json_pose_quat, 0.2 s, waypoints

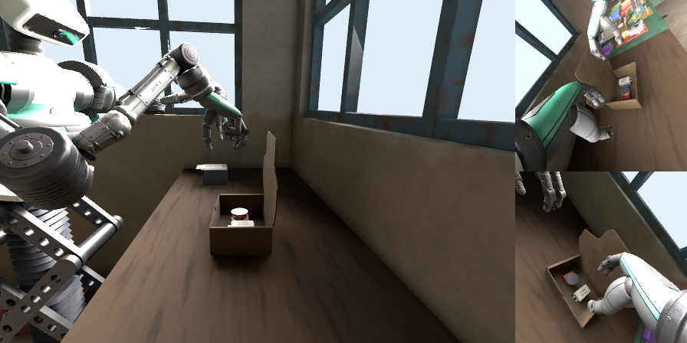R 505 -40 256, -1 0 -100, 88 47 -1, 64, tips 15 7 124, 24 87 125, 6 87 125, -10 40 66, -22 39 60. L 490 205 250, 8 -16 -98, -46 87 -18, 52, tips 15 -13 125, 24 -80 125, 6 -80 126, -10 -40 66, -22 -39 60. Base. Camera 556 -697 360, 6 97 -25, 100 -5 2
{"right": {"position": [0.505, -0.040, 0.256], "rotation": [0.001, -0.515, -0.857, 0.003], "gripper": 0.064, "thumb": [0.015, 0.007, 0.124], "index": [0.024, 0.087, 0.125], "middle": [0.006, 0.087, 0.125], "ring": [-0.010, 0.040, 0.066], "little": [-0.022, 0.039, 0.060]}, "left": {"position": [0.490, 0.205, 0.250], "rotation": [0.021, -0.243, 0.966, -0.090], "gripper": 0.052, "thumb": [0.015, -0.013, 0.125], "index": [0.024, -0.080, 0.125], "middle": [0.006, -0.080, 0.126], "ring": [-0.010, -0.040, 0.066], "little": [-0.022, -0.039, 0.060]}, "base": [0.000, 0.000, 0.000]}

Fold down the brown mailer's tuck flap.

{"right": {"position": [0.511, -0.042, 0.253], "rotation": [0.005, -0.515, -0.857, 0.005], "little": [-0.021, 0.039, 0.060]}, "left": {"position": [0.495, 0.204, 0.247], "rotation": [0.017, -0.243, 0.966, -0.088], "thumb": [0.015, -0.012, 0.125], "middle": [0.006, -0.081, 0.126], "little": [-0.021, -0.039, 0.059]}, "base": [0.002, 0.000, 0.000]}
